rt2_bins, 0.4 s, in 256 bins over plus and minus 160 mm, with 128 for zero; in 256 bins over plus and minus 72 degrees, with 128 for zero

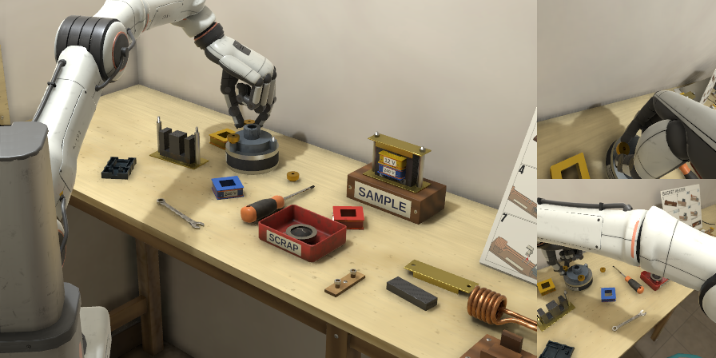R 715 -377 83, 2 1 -100, -22 -98 -1, 7, tips 17 46 177, 23 86 178, 9 61 95, -14 58 85, -30 57 76. Base. Camera -1066 -263 799, 90 -8 -43, -8 -100 1

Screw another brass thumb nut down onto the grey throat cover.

0 128 128 128 127 128 124 255 129 128 127 128 128 128 128 129 126 128 129 126 127 129 126 128 128 128
